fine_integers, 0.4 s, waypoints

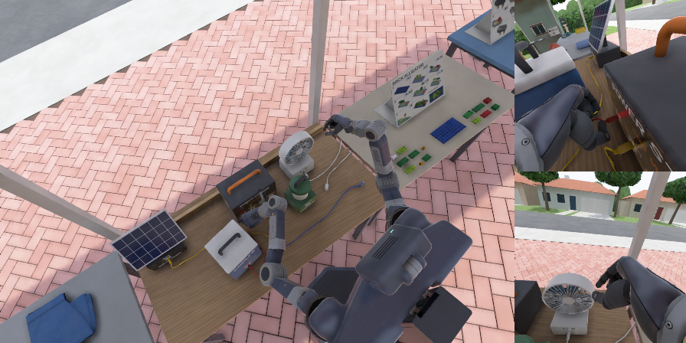R 580 -367 369, 43 40 -80, 87 -43 25, 0, tips 15 35 125, 16 58 125, 6 43 74, -10 40 66, -22 39 60. L 640 130 78, 41 7 -91, -15 -98 -14, 11, tips 18 -29 106, 17 -66 107, 6 -43 74, -10 -40 66, -22 -39 59. Base. Camera 122 294 1426, 43 -25 -87, -67 -74 -13
58043,-36678,36862,-24020,-16140,-9402,48,1500,3525,12476,1583,5797,12549,643,4349,7429,-975,4003,6608,-2159,3926,5967,63956,13005,7811,-29606,2661,-6208,1080,1751,-2875,10635,1742,-6579,10743,630,-4331,7430,-974,-4046,6592,-2162,-3903,5921,0,0,0

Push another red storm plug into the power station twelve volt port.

58059,-36676,36849,-24028,-16145,-9391,123,1490,3545,12471,1571,5800,12533,635,4359,7478,-976,4015,6602,-2148,3923,5906,64444,13095,6717,-29619,2705,-6182,1096,1666,-2853,10690,1736,-6540,10728,627,-4343,7453,-974,-4061,6515,-2157,-3897,5853,1,-32,-1
